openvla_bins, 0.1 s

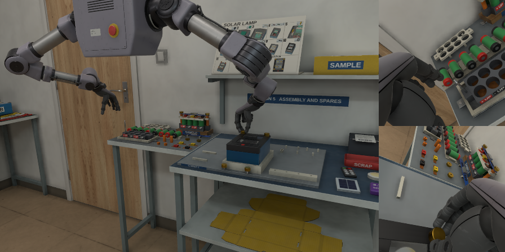R 242 17 1274, 4 97 22, -62 -15 77, 14, tips 14 33 124, 22 63 126, 5 61 125, -11 40 63, -27 38 57. L -438 -86 1581, 3 97 23, -48 22 -85, 96, tips 15 12 123, 26 -105 124, 5 -106 125, -16 -106 122, -40 -102 103. Base. Camera 451, -3 -97 -23

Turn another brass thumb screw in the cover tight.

128 128 129 129 159 136 0 128 128 128 128 128 128 128 128 128 128 128 127 128 128 127 128 128 128 128 128 128 255 128 128 128 128 128 128 128 128 128 128 128 128 128 128 128 128 128 128
